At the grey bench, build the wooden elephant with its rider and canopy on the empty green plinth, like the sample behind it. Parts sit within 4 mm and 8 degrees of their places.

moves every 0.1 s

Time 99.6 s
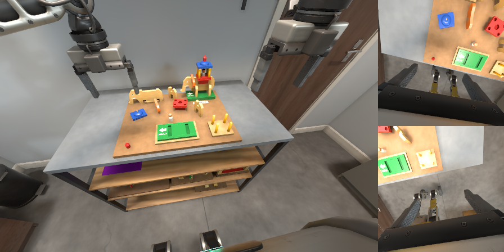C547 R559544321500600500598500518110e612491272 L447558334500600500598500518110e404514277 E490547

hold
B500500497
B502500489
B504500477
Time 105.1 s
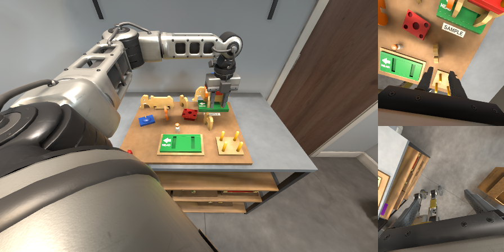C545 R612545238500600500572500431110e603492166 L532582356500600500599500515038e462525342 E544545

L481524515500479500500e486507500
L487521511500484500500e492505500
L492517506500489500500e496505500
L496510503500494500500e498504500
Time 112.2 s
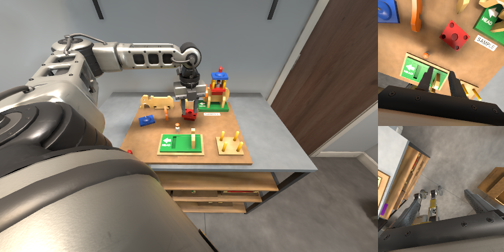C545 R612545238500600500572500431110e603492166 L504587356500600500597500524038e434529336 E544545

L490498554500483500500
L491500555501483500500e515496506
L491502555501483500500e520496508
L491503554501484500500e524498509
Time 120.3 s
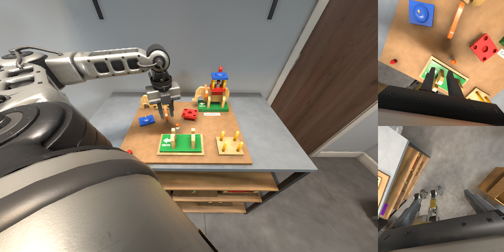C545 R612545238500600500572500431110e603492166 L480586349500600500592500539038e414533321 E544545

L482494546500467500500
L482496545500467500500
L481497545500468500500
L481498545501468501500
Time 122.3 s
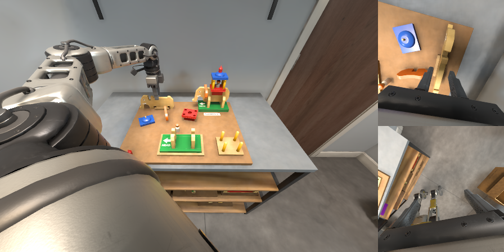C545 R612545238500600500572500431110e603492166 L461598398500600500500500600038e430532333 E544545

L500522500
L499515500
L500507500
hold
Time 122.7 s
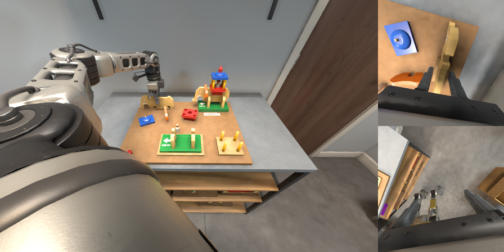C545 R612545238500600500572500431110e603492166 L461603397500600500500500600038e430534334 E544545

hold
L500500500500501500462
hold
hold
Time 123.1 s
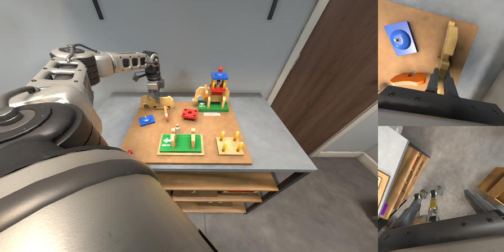C545 R612545238500600500572500431110e603492166 L461603397500600500501500600013e430534334 E544545

hold
hold
hold
L500486500
L501472499
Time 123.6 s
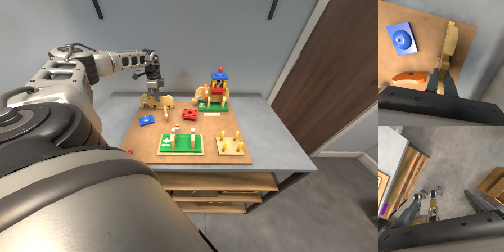C545 R612545238500600500572500431110e603492166 L461599397500600500501500600014e430534333 E544545

L505463491
L509462481
L515469469
L520479459
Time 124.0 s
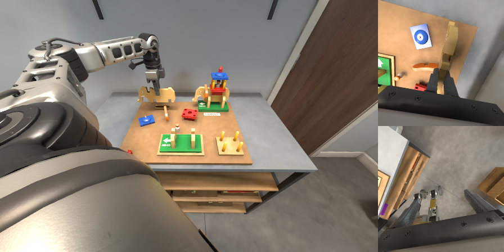C545 R612545238500600500572500431110e603492166 L466586388500600501501499600014e424531330 E544545

L523486454
L524488453
L524489453
L523490452
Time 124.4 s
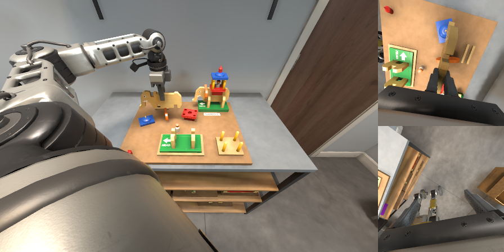C545 R612545238500600500572500431110e603492166 L476580368499600501501499600014e418532325 E544545

L524492452
L524494452
L525495452
L524496452
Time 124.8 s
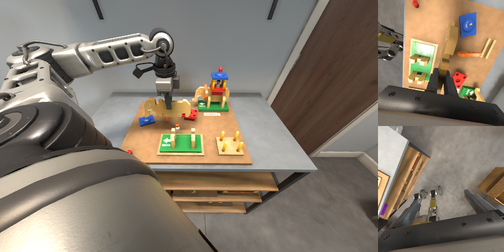C545 R612545238500600500572500431110e603492166 L486578348500600501501499600014e418532325 E544545

L523498454
L521501458499499499500
Re500500501 L516505469e509495507
L511507480
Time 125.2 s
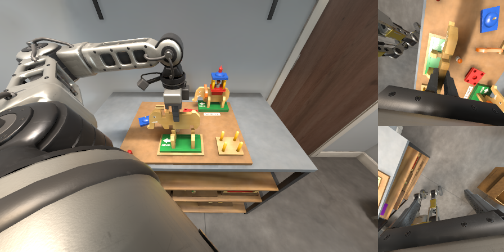C545 R612545238500600500572500431110e603492166 L493579333500600501500499600014e421531328 E544545

L505505490
hold
L500500500
hold
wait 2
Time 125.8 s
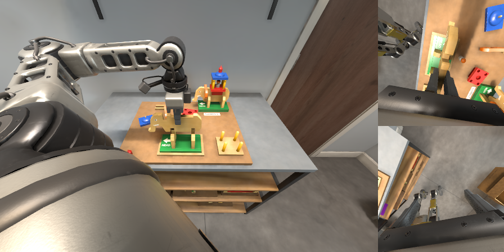C545 R612545238500600500572500431110e603492166 L494580331500600500500500600014e422530328 E544545

L500501500
L500502500500501501500
L500504500
L500505501
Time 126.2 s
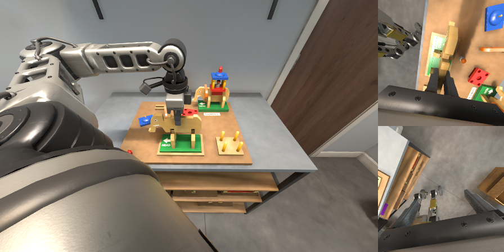C545 R612545238500600500572500431110e603492166 L494581331499600500501500600014e422530329 E544545

L500506500
L500505500
L500505500
L500506500
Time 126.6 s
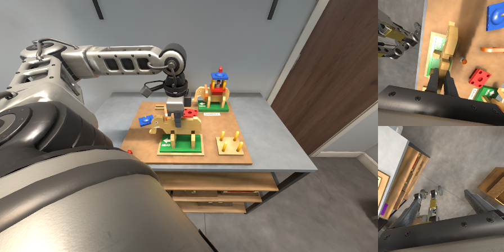C545 R612545238500600500572500431110e603492166 L494583331500600500501500600014e422531329 E544545

L500506500
L500505500
L500505500
L500505500
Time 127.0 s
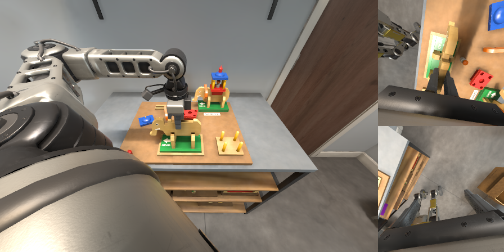C545 R612545238500600500572500431110e603492166 L494586331500600500501500600014e422531328 E544545

L500505500
L500506500
L500506500
L500505500
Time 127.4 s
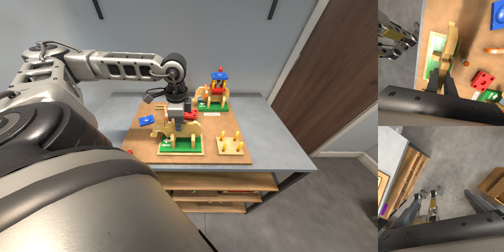C545 R612545238500600500572500431110e603492166 L494589331500600500501500600014e422531328 E544545

L500505499
L500506499
L500506500
L500505500
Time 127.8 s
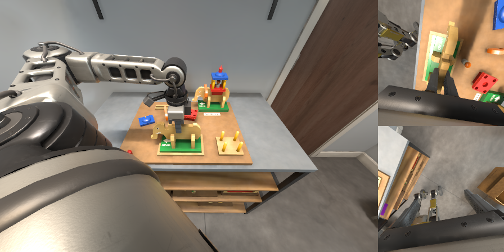C545 R612545238500600500572500431110e603492166 L494591331499600500501500600014e422532329 E544545

L501504500
L501503500
L500502500
hold
hold
L500500500
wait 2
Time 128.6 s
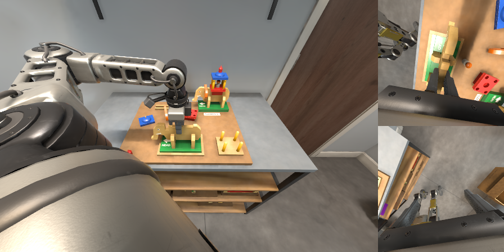C545 R612545238500600500572500431110e603492166 L494592331500600500501500600014e422532329 E544545

hold
L500500500500500500514
hold
hold
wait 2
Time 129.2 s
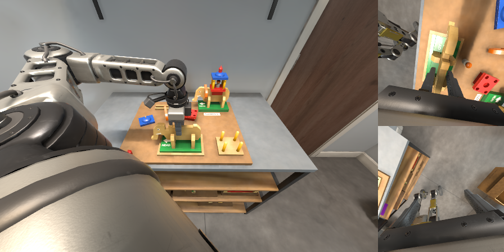C545 R612545238500600500572500431110e603492166 L494592331500600500501500600028e422532329 E544545

L500491500
L500479500
L498471504500502500500
L496470509500506500500
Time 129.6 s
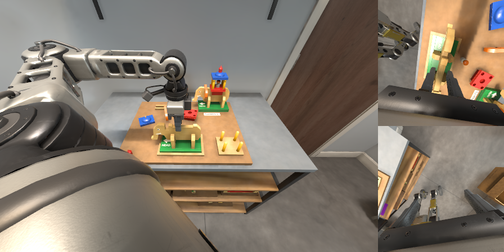C545 R612545238500600500572500431110e603492166 L494585332500600500502500600028e422531328 E544545

L492477519500513500500
L487487530500519500508
L483496539500524500500
L481501543500527500500
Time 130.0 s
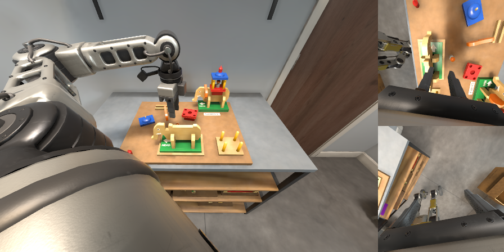C545 R612545238500600500572500431110e603492166 L489578343500600500527500596036e419531326 E544545

L482504543500529500500
L483506542500530500500
L483509541501531500500
L483511540501531500500
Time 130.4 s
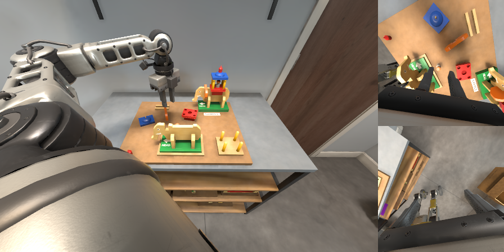C545 R612545238500600500572500431110e603492166 L481581361500600500564500576036e419532326 E544545

L483514539501530500500
L484517539501529500500
L485521535500527500500
L487524529500524501500
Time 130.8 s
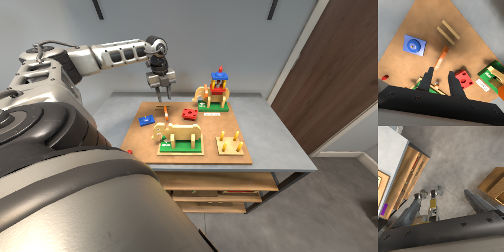C545 R612545238500600500572500431110e603492166 L474588377501600500590500544036e422532328 E544545

L491524520501519501500
L496521511501514500500
L498514505500508500500
L499506501500503500500
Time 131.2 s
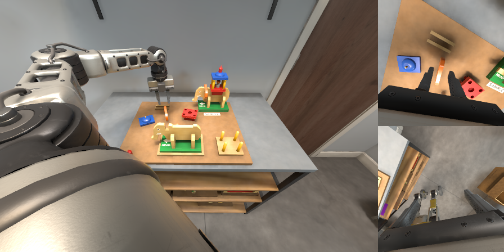C545 R612545238500600500572500431110e603492166 L472596383500600500597500524036e424533330 E544545

L500501500
hold
hold
L501507500
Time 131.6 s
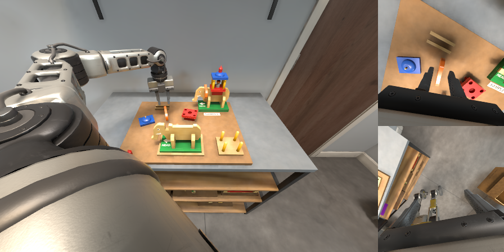C545 R612545238500600500572500431110e603492166 L472597383500600500597500523036e424533330 E544545

L502517499e502499502
L501523499e502500502
L501524500e502501503
L500520500
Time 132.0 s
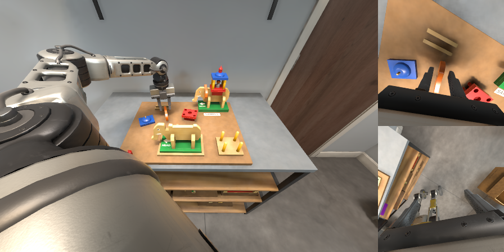C545 R612545238500600500572500431110e603492166 L472606383500600500597500523036e425534331 E544545

L500514500
L500508500
L500503500
hold
L500499500500500500464
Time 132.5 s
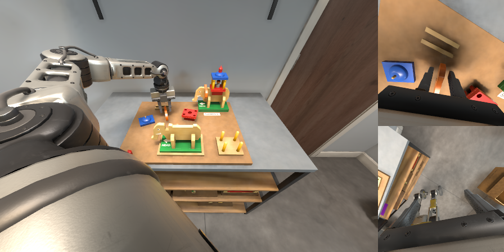C545 R612545238500600500572500431110e603492166 L472609383500600500597500523036e426534331 E544545

L500500500
hold
hold
hold
hold
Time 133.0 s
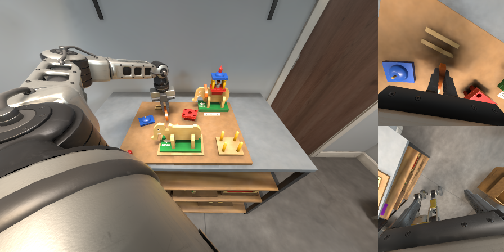C545 R612545238500600500572500431110e603492166 L472609383500600500597500523011e426534331 E544545

L500486497500501500500
L501472494500502500500
L504460485500503500500
L506457475500505500500
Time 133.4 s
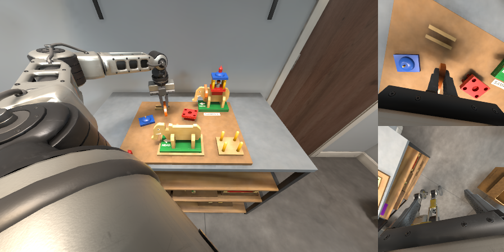C545 R612545238500600500572500431110e603492166 L473597379500600500598500520011e423533329 E544545

L508457468500506500500
L509460464500506500500
L509463461499506500500
L510466458499506500500
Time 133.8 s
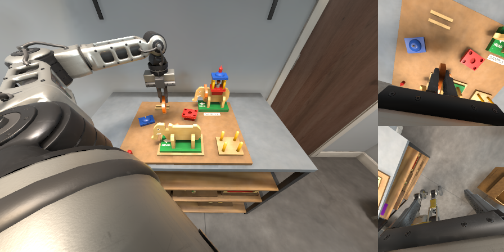C545 R612545238500600500572500431110e603492166 L476582365500600501599500512011e417532324 E544545

L511470455499506500500
L511475453499506500500
L511484453499506500500
L511493456499505500500
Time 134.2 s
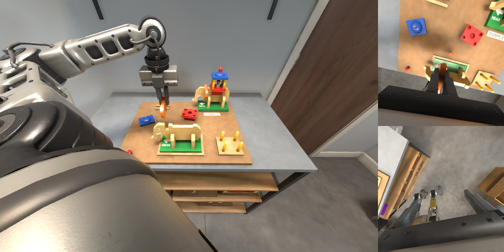C545 R612545238500600500572500431110e603492166 L481571344500600501600500502011e414532322 E544545

L508506469499504500500
L504514483
L502512493499501500500
hold
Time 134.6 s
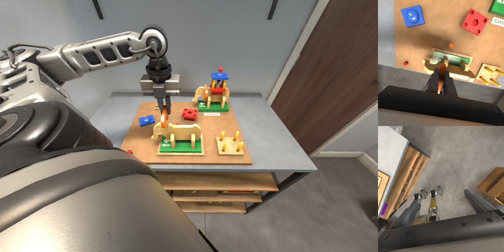C545 R612545238500600500572500431110e603492166 L483575337500600500600500499011e414532321 E544545

hold
L500500500
hold
L500502500
L500504500
L500505500
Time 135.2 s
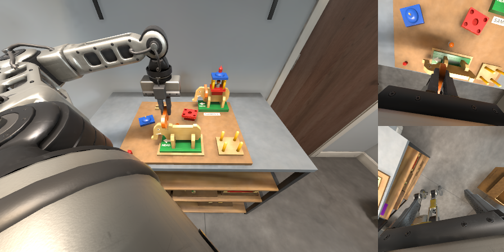C545 R612545238500600500572500431110e603492166 L483576337500600500600500499011e414532321 E544545

L500506500
L500506500
L500506500
L500505500
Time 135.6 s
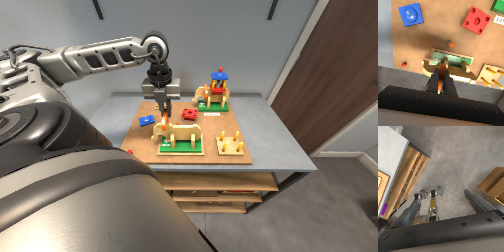C545 R612545238500600500572500431110e603492166 L483578337500600500600500499011e413532321 E544545

L500506500
L500506500
L500506500
L500505500
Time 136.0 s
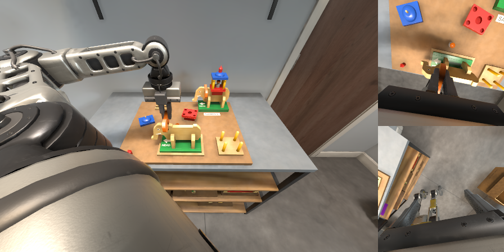C545 R612545238500600500572500431110e603492166 L483581337500600500600500499011e413533321 E544545

L500505500
L500506500
L500506500
L500506500
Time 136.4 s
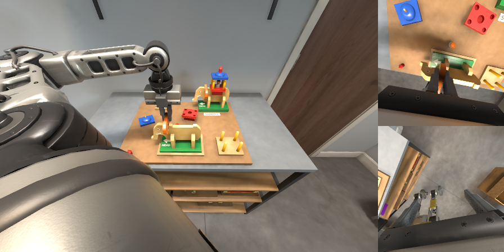C545 R612545238500600500572500431110e603492166 L483583337500600500600500499011e413533321 E544545

L500505500
L500505500
L500506500
L500506500
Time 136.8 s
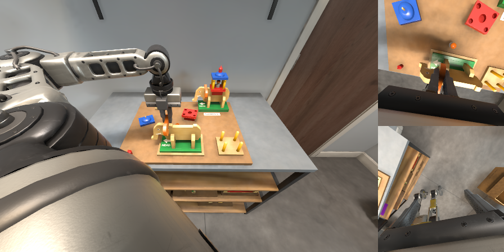C545 R612545238500600500572500431110e603492166 L483585337500600500600500499011e413533321 E544545

L500506500
L500506499
L500506499
L500505500
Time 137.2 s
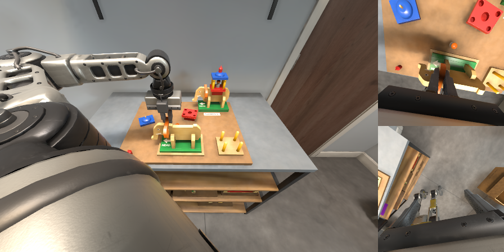C545 R612545238500600500572500431110e603492166 L483588337500600500600500499011e413533321 E544545

L500505500
L500504500
L500502500
hold
hold
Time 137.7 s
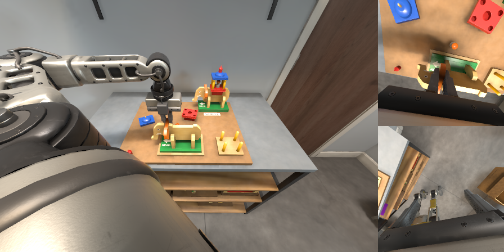C545 R612545238500600500572500431110e603492166 L483590337500600500600500499011e413533321 E544545

L500501500500500500515
hold
hold
hold
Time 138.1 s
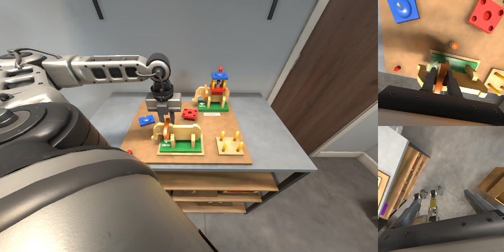C545 R612545238500600500572500431110e603492166 L483590337500600500600500499026e413533321 E544545

L500494500
L500480500
L502471504500497500500
L506475511500490500500
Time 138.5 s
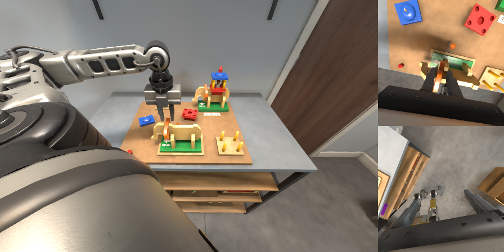C545 R612545238500600500572500431110e603492166 L483583338500600500600500501026e413533321 E544545

L511485520500483500500
L517495529499476500500
Re500500500 L520501534500471500540e524493519
L520506536500468500540
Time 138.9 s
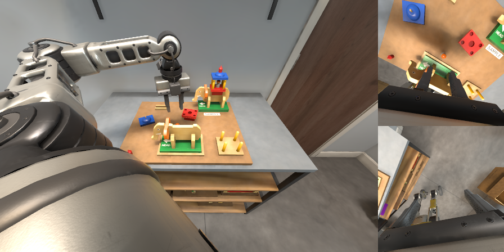C545 R612545238500600500572500431110e603492166 L490579348500600499594500533040e421531328 E544545

L519508535501467500540
L519513533500467500516
L519515533501467500500
L518518532501468500500
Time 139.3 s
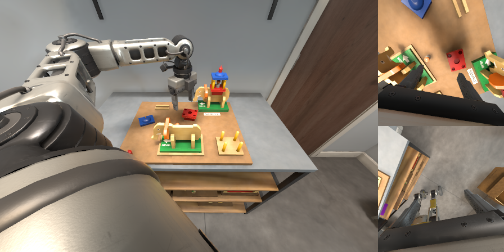C545 R612545238500600500572500431110e603492166 L499585365500600500563500577082e432529334 E544545

L516522529501469500500
L514526525501471500500
L511527520501475500500
L506525512500481500500
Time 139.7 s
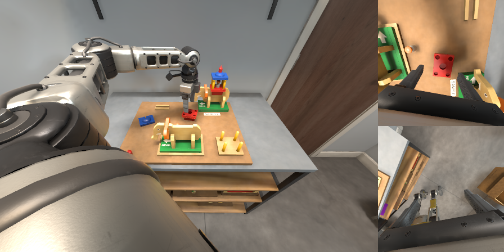C545 R612545238500600500572500431110e603492166 L504596375499600500528500596082e442532339 E544545

L503519506500487499500
L501510502501493499500
hold
hold
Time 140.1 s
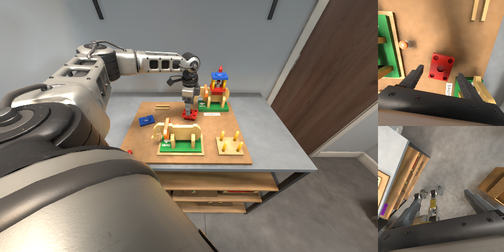C545 R612545238500600500572500431110e603492166 L505599376500600500519500598082e443533339 E544545

hold
L500512500e503500502
L500523500
L501524500
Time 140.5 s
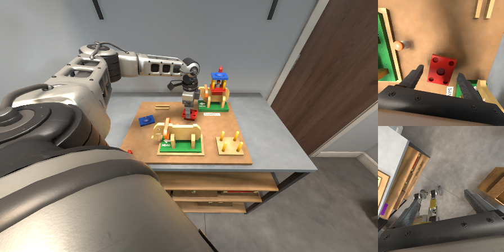C545 R612545238500600500572500431110e603492166 L505605375500600500520500598082e444534339 E544545

L500517500
L500509500
hold
hold
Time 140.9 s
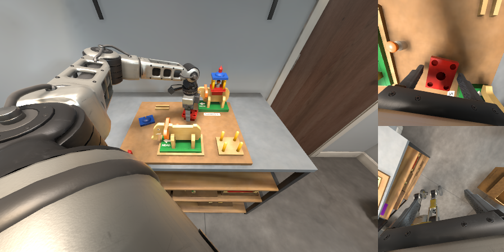C545 R612545238500600500572500431110e603492166 L505609375500600500520500598082e445535339 E544545

L500499500500500500460
L500500500500500500460
L500500500500500500460
L500500500500500500490
L500500500500500500490
L500500500500500500490
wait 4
